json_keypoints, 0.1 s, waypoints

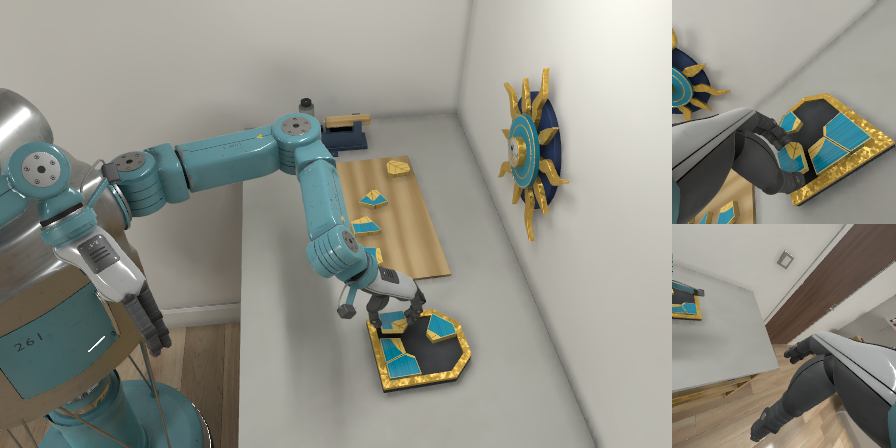R 404 66 319, 0 0 -100, 100 0 0, 96, tips 15 -12 123, 21 106 124, 4 106 125. L 529 457 53, 0 0 -100, -52 -85 0, 45, tips 15 -17 124, 24 -77 126, 7 -77 125. Camera 947 -83 966, -52 49 -70, 71 71 -2
{"right": {"points": [404.1, 66.1, 438.5, 346.0, 66.0, 318.6, 462.0, 66.1, 318.5], "thumb": [15.0, -12.0, 123.1], "index": [21.2, 105.6, 124.3], "middle": [4.0, 106.3, 125.3]}, "left": {"points": [528.7, 456.7, 173.5, 511.8, 429.5, 53.4, 545.4, 484.7, 53.5], "thumb": [14.8, -17.3, 124.1], "index": [23.9, -76.7, 125.7], "middle": [6.7, -77.1, 124.9]}}

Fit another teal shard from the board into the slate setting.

{"right": {"points": [404.4, 65.4, 438.6, 346.3, 65.4, 318.7, 462.3, 65.4, 318.6]}, "left": {"points": [528.6, 458.3, 167.3, 515.6, 436.6, 47.4, 542.1, 479.4, 47.3], "thumb": [15.2, -24.1, 123.3], "index": [23.5, -72.7, 125.3], "middle": [6.7, -75.4, 125.1]}}
